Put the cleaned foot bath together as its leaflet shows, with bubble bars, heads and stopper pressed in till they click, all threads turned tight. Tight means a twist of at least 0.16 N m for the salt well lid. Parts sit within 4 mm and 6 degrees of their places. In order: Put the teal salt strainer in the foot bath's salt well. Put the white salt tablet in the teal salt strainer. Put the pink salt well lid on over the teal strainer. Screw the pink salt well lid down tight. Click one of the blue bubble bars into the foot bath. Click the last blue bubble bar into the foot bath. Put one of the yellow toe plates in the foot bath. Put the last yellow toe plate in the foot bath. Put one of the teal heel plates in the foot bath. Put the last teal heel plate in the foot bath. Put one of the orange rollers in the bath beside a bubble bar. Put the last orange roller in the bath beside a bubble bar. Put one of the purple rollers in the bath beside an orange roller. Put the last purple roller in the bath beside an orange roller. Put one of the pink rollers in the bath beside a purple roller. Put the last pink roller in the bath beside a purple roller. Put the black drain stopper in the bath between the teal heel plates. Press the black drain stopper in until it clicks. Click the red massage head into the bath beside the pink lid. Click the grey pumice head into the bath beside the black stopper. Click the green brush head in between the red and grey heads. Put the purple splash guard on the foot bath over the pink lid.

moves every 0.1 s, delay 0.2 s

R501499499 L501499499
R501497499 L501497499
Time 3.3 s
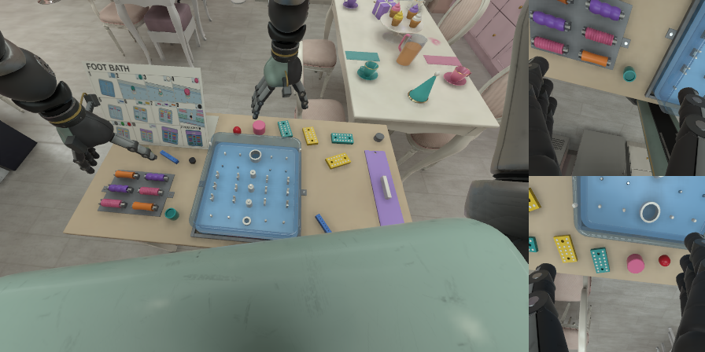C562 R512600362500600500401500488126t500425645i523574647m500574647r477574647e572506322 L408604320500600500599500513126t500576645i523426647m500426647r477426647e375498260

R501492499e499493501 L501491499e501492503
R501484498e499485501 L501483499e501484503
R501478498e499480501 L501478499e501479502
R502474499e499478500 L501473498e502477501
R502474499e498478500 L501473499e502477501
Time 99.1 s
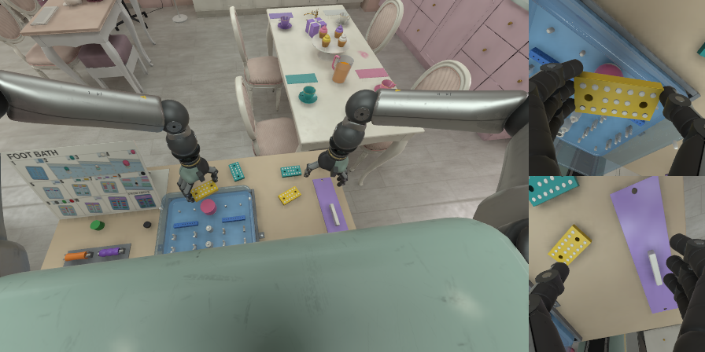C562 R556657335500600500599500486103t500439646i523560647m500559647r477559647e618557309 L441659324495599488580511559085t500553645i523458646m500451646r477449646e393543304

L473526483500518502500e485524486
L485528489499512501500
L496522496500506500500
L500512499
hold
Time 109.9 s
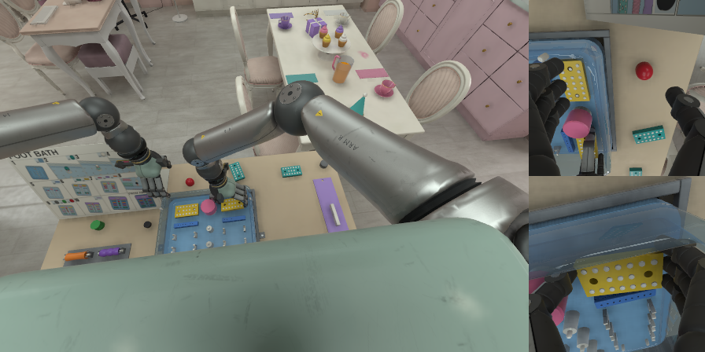C562 R469681320514599492599486503086t500450645i523545647m500553647r477555646e518566322 L410657332500600500500500600104t500562645i523440647m500440647r477440647e369552280

R501502499
hold
hold
R501500499t500510500i500500499m500493500r500491500
Rt500503500i500500499m500498500r500497500
Rt500499500i500501500m500501500r500500501
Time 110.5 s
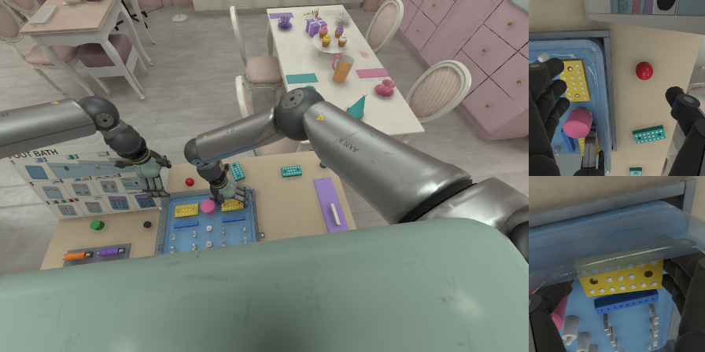C562 R469682321513599492599487502086t500450645i523545647m500553646r477555646e519569321 L410656332500600500500500600104t500562645i523440647m500440647r477440647e369552280

Rr500501500
Rt500499500i500502501
Rt500498500m500501500r500501500
Rt500496500i500503500m500503500r500502500
hold
Rt500495500m500501500
Rr500499500
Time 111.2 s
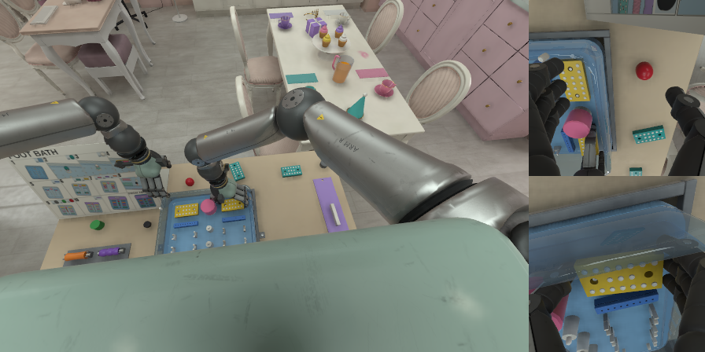C562 R468682321513599492599487502090t500448645i523547647m500556647r477558646e519569321 L410656332500600500500500600104t500562645i523440647m500440647r477440647e369552280

R501499498t500497500i500504500m500498500r500498500
R501495498t500498500m500496500r500494500
R500490498t500501500i500499500m500499500r500499500 L502498500
R500485499t500507500i500494500m500498500r500497501 L508495502501499500500
R500482499t500512500i500491500m500496501r500496501 L517493506501498500500
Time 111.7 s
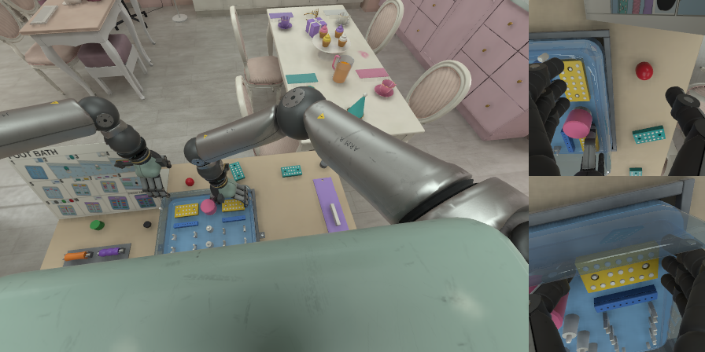C562 R469681320514599492599487502090t500447645i523552647m500554647r477555646e520569322 L410656332500600500500500600104t500562645i523440647m500440647r477440647e369552280

R501478499t500513500i500492500m500494501r500494501 L528497512500496501500
R504476501500502500500 L537503517500494501500
R510469505500510500500t500500501i500502500m500499500r500499500 L543508520500493500500
R519464508501518500500t500487500i500511500m500507499r500506499e525474514 L545511521500492500500
R532469514501525501500t500480499i500517499m500511499r500510499e538468517 L546512521500492500500
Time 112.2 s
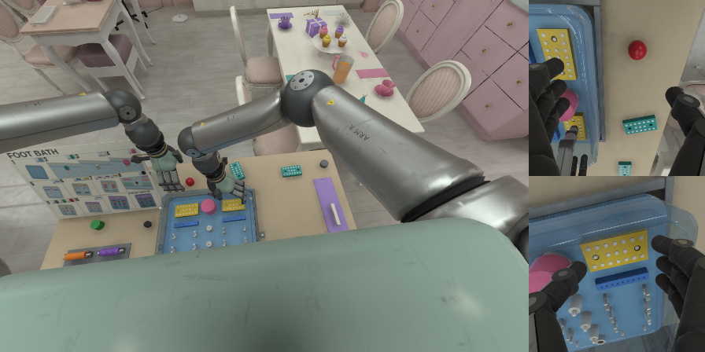C562 R470667321513599491599487496072t500459646i523543647m500549648r477550647e524560326 L426657340500600500491500600104t500562645i523440647m500440647r477440647e379554292

R543476519501531501500t500483499i500514499e550475517 L547513521501491500500
R549487522501534501500e556489514 L546515520501491500500
R550494523501536501500i500503500 L545516521501491500500
R548499522501537501500 L543517520500491501500
R547502521501538500500 L542519519500492500500
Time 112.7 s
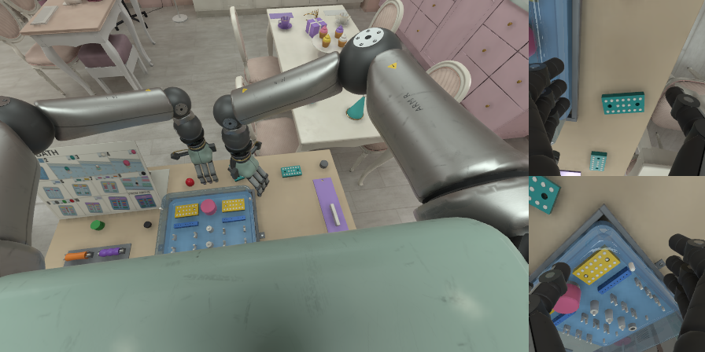C562 R491657332505599489580490441102t500440645i523559646m500559647r477560647e552551333 L450666351500600500474500597104t500562645i523440647m500440647r477440647e400562307

R545503521502538500500 L538522517501493500500
R544504521502539500500 L532525514501494500500
R543504520502538499500 L520523508
R543504520502538499500 L508519503501498500500
R542504520502539499500 L502511500
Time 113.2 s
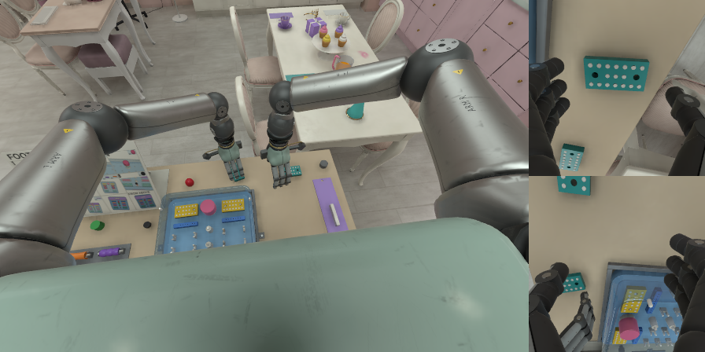C562 R516659344497600492520493402103t500439645i523560646m500559647r477560647e580555330 L468679360500600499463501593104t500562645i523440647m500440647r477440647e422572313

R542504519502538498500e531503488
R542503520501537498500e527501488
R543504521501538498500e524504488
R545504522501539498500e523505487 L499499499
R547505522501538498500e520505488
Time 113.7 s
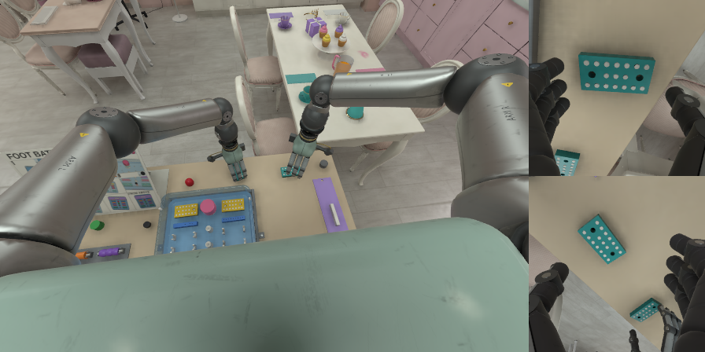C562 R538661354496600497455495411103t500439645i523560646m500559647r477560647e596556325 L469681360500600500462500592104t500562645i523440647m500440647r477440647e424574313

R547504523501535498500e514504491 Le504497502
R547504523500534498500
R544504522500530498500
R541504519500525498500
R531502515500518499500
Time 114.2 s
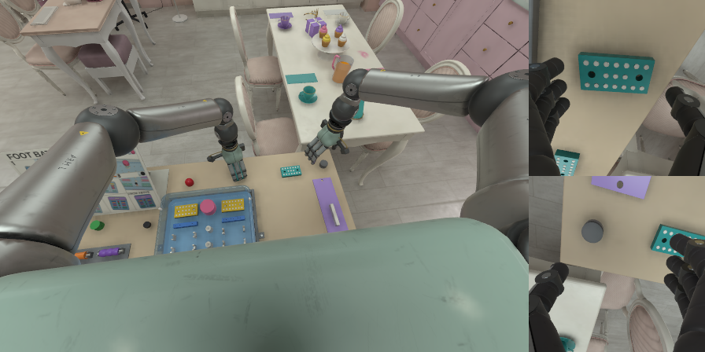C562 R564664367498600500408498461103t500439645i523560646m500559647r477560647e607558318 L469681360500600500462500592104t500562645i523440647m500440647r477440647e424573314

R522501511500512499500
R511500505501506499500
R503499500
hold
hold
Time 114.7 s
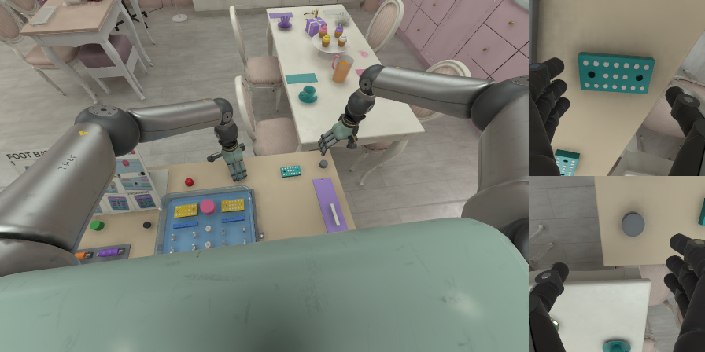C562 R577666374500600500401500485103t500439645i523560646m500559647r477560647e609560316 L469681360500600500462500592104t500562645i523440647m500440647r477440647e424573314

hold
hold
R498498499 L499499499
L498499499
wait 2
L499499498
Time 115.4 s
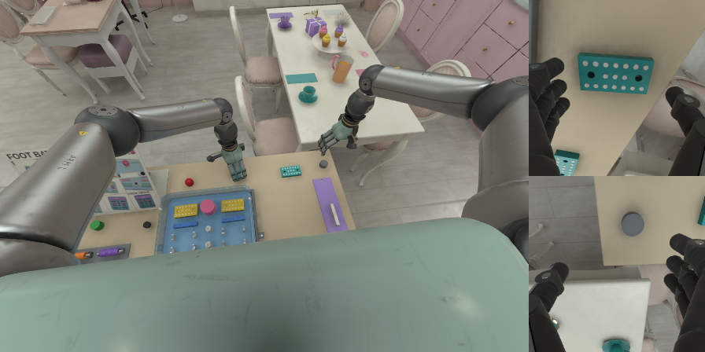C562 R577666374500600500401500485103t500439645i523560646m500559647r477560647e609560316 L469681360500600500462500592104t500562645i523440647m500440647r477440647e424573314

hold
L499502498
L500508497
L501513497
L500515498
L499514498t500497500i500503500m500503500r500503500
L499511498t500495500i500502500m500501500r500502500
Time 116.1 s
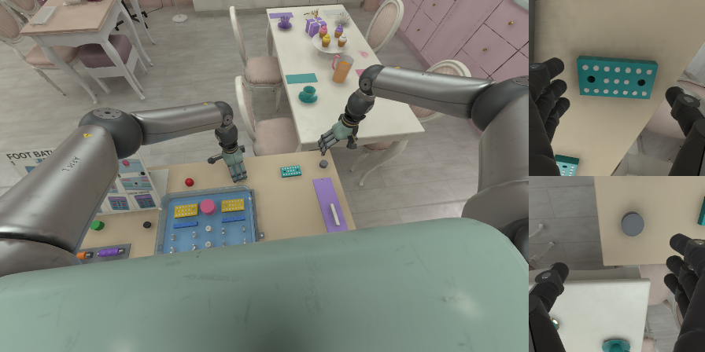C562 R577666374500600500401500485103t500439645i523560646m500559647r477560647e609560316 L469685360500600500462500592104t500562645i523440647m500440647r477440647e425575313

L499507498t500498500i500501500r500501500
Lt500496500i500503500m500503500r500503500
Lt500494500i500507500m500507500r500507500
Lt500490500i500510500m500510500r500510500
Lt500491500i500505500m500510500r500505500
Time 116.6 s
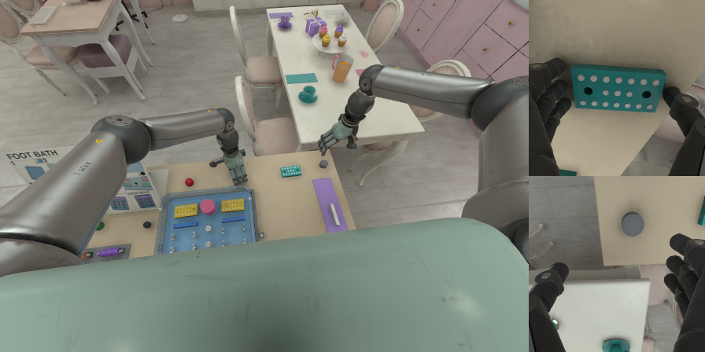C562 R577666374500600500401500485103t500439645i523560646m500559647r477560647e609560316 L469690360500600500462500592097t500558645i523443647m500443647r477443647e427578313

Lt500498500i500501500m500505500r500505500
Lt500502500i500502500m500501500r500502500
Lt500496501i500505500m500503500r500505500
Lt500489501i500507500m500506500r500506500
Lt500487501
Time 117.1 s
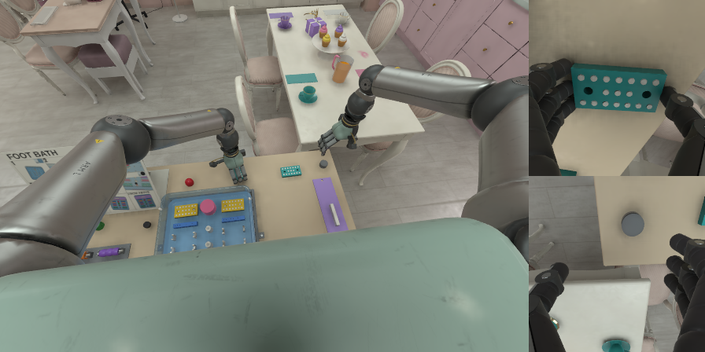C562 R577666374500600500401500485103t500439645i523560646m500559647r477560647e609560316 L469690360500600500462500592088t500555645i523449646m500449646r477449646e427578313

L499494499t500485500i500509500m500508500r500509500
L499485498i500510500
L500473497500496500500m500509500
L500462494500490500500
L501456489500484500500
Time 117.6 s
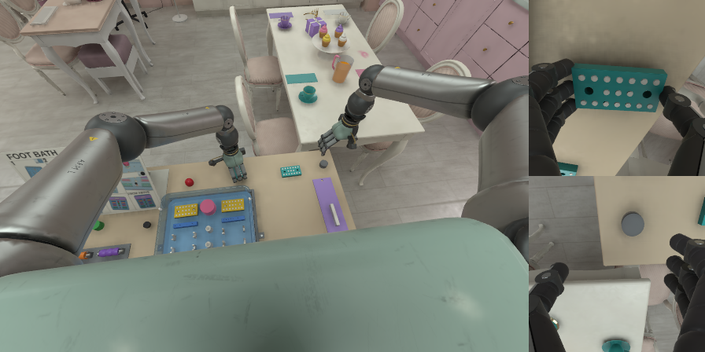C562 R577666374500600500401500485103t500439645i523560646m500559647r477560647e609560316 L469686359500600500461500592085t500553645i523451646m500450646r477450646e426576313

L502454482500479500500
L505456474500477500500e481480499
L507462465499475500500e485473501
L509471457499473500500e488471501
L510480451499472500500e492472501
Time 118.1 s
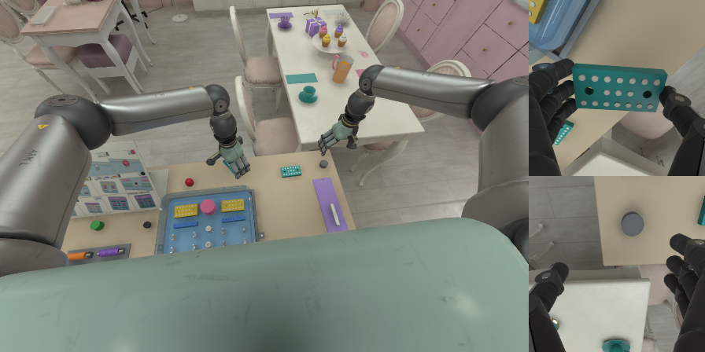C562 R577666374500600500401500485103t500439645i523560646m500559647r477560647e609560316 L471661348500600501427499569085t500553645i523451646m500451646r477451646e412563313

L510488448499472500500e497481501
L510495447499472500500e502487502
L510500448499473500500e503495502
L510502447499474500500e509496504
L509502449500476500500e512501504
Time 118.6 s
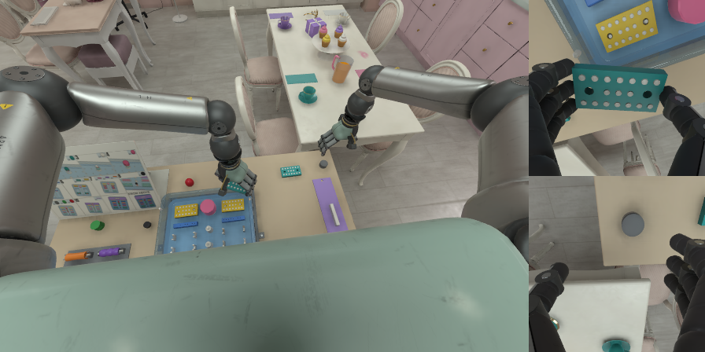C562 R577666374500600500401500485103t500439645i523560646m500559647r477560647e609560316 L477655321500600501403500523085t500553645i523451646m500451646r477451646e411554314

L509502453500480500500e512505504
L508502458499485499500e517500504
L505501469499489500500e516498504
L503500481499494500500e508498503
L501500491499498500500e503500501
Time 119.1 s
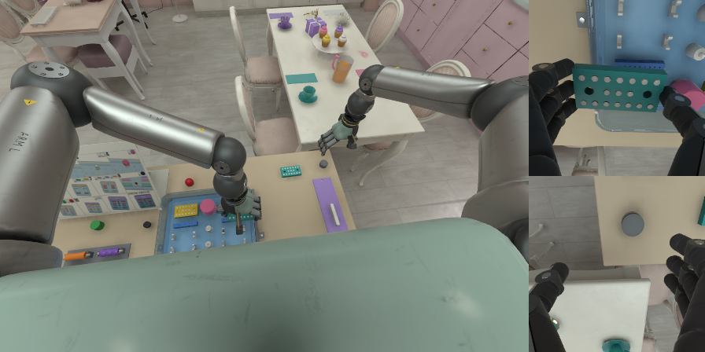C562 R577666374500600500401500485103t500439645i523560646m500559647r477560647e609560317 L482657298500600501401500489085t500553645i523451646m500451646r477451646e419553316

hold
hold
hold
B499503500
B496512499
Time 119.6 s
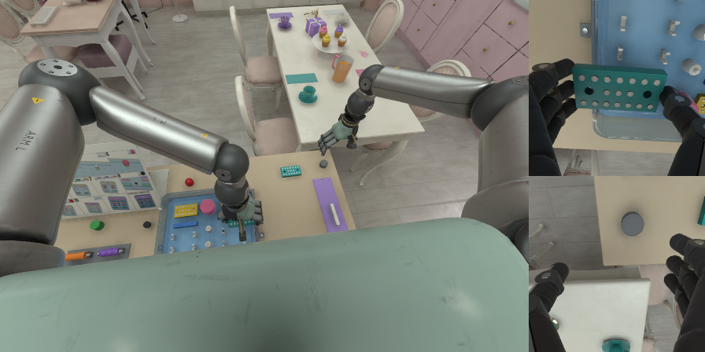C562 R577666374500600500401500485103t500439645i523560646m500559647r477560647e609560316 L482657296500600500401500487085t500553645i523451646m500451646r477451646e420553316

B493524499
B489536499
R494496497500500499500 B486546499
L495499497501500499500 B484553498
B483557498
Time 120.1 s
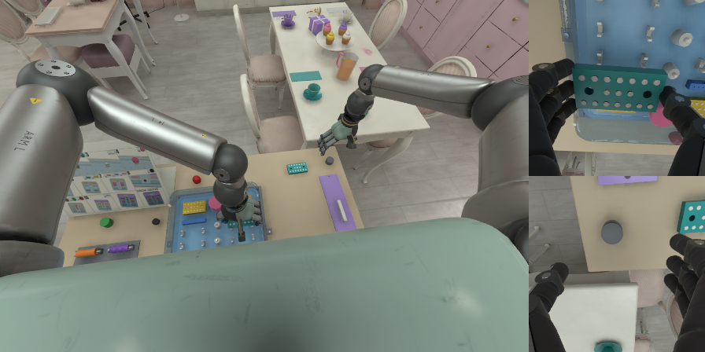C562 R575666373500600500401500485103t500439645i523560646m500559647r477560647e609560317 L481657295499600499401499487085t500553645i523451646m500451646r477451646e420553317

B482558498
B482558497
B484552497
B486546499
B489537499
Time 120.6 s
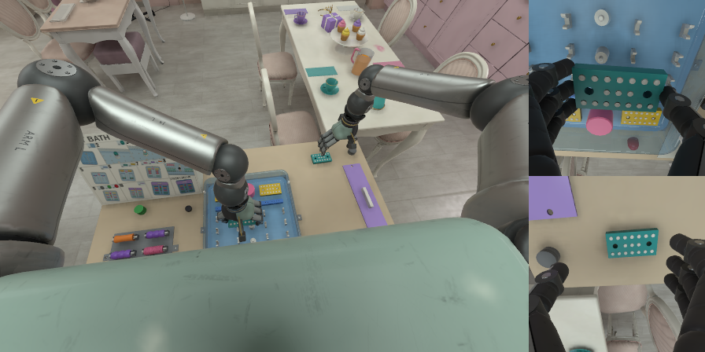C562 R577665374500600500401500485103t500439645i523560646m500559647r477560647e609560317 L482657296500600500401500487085t500553645i523451646m500451646r477451646e420553317

B492527499
B496514500
hold
hold
hold
